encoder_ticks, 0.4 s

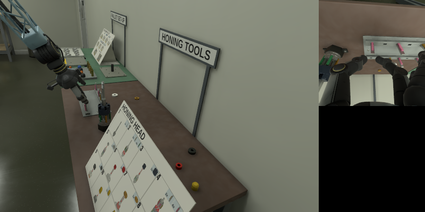R joints -23 24 -23 128 -45 9 -7, 663 -40 99, 40 -24 -88, 59 81 5, 22, tips 0 -25 175, 30 123 158, 0 20 178, -30 125 157. Torso joints 436. Camera 15 -759 580, 80 36 -48, 45 -89 9
1789,2317,1789,3508,1539,2150,1972,22,0,-25,175,30,123,158,0,20,178,-30,125,157,436

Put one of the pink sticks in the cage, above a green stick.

1807,2327,1807,3506,1541,2132,1959,23,0,-24,175,30,125,157,0,22,178,-30,124,157,436
